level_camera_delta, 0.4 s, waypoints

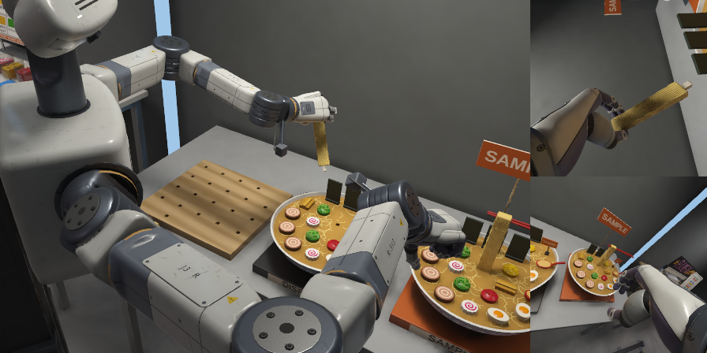R 308 577 614, 18 98 11, 85 -21 49, 35, tips 15 22 125, 24 72 125, 7 71 125, -10 40 66, -22 39 60. L 166 587 1159, 23 54 81, -96 27 9, 24, tips 14 -27 124, 24 -66 126, 7 -66 125, -10 -43 56, -22 -41 51. Base. Camera 888, 2 56 83, 100 -3 0

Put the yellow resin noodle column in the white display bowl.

R500500500500500500501t500500500i500499500m500500500r500500500l500500500 L528508391544526503485t503475492i498513496m499511495r500500500l500500500 B500500500
